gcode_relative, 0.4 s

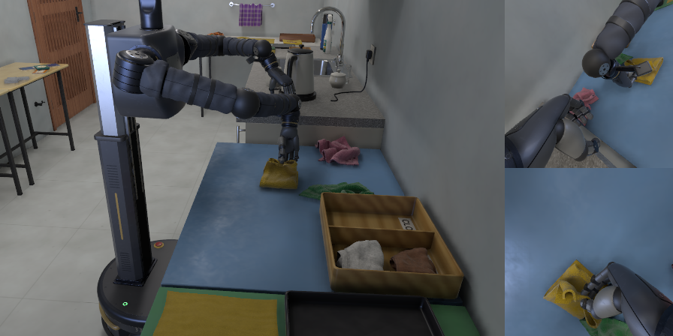R 493 -7 57, -1 -90 -44, 1 44 -90, 2, tips 14 35 125, 22 51 126, 4 54 125, -13 47 122, -28 49 109. L 457 259 199, -1 0 -100, -86 51 1, 36, tips 14 -21 124, 21 -72 125, 4 -72 125, -13 -73 122, -28 -75 109. Base. Camera 558 -1333 670, -11 89 -43, 99 14 2

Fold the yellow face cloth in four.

T1 G91 G1 X0.3 Y5.0 Z-11.4 A-0.6 B0.4 C0.4 S0.0
T2 G91 G1 X-7.2 Y31.8 Z10.9 A0.0 B0.0 C0.0 S36.5
